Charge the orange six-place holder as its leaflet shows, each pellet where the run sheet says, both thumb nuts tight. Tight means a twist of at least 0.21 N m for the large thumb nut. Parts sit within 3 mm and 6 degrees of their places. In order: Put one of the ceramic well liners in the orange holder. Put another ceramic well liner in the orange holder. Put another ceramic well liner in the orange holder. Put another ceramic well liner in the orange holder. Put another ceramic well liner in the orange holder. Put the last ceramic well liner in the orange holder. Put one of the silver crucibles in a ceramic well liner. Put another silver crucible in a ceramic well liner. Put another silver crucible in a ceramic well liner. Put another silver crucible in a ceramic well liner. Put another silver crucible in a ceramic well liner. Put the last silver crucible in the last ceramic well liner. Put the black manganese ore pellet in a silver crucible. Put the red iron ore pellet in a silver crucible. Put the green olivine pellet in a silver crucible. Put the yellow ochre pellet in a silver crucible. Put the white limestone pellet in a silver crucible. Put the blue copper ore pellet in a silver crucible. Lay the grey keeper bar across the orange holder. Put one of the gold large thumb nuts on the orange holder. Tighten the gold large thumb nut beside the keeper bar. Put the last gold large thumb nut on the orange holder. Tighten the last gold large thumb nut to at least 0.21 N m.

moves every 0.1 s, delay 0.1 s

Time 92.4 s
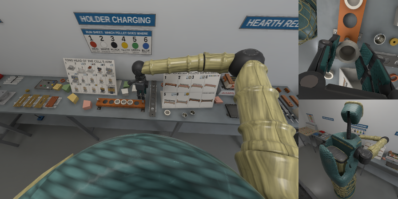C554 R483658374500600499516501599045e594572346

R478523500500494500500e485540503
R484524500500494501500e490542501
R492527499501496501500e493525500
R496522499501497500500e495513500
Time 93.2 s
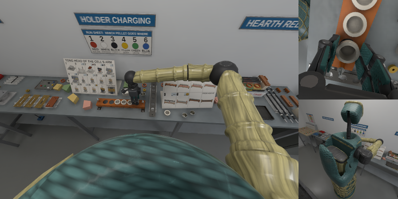C554 R474673374500600500505500600045e587587348

hold
hold
R500500499
hold
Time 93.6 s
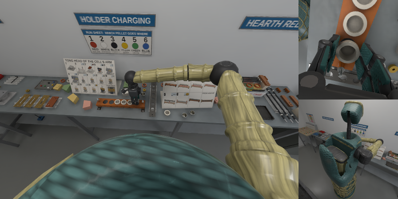C554 R474673374500600500505500600045e587587348

hold
R500500500
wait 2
R500501499
R501504499
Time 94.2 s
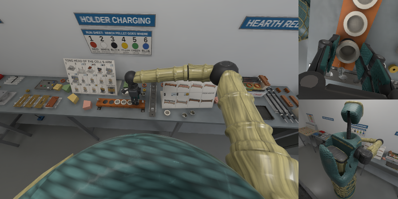C554 R474673374500600500505500600045e587587348

R501505500
R500505500
R500505500
R500506500
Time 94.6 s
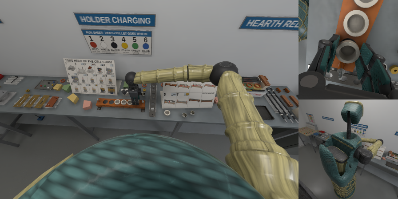C554 R474675374500600500505500600045e587588348

R500506500
R500505500
R500506500
R500506500e501506499
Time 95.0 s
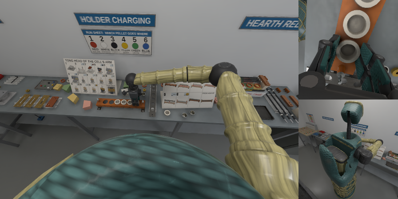C554 R474678374500600500505500600044e586589348

R500504500
hold
R500501500
hold
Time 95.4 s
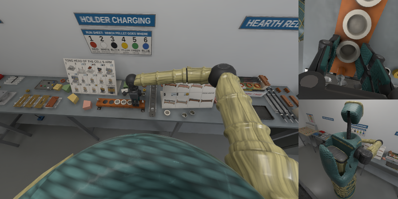C554 R474679374500600500505500600044e586590347

hold
R500500500500500500513
hold
hold
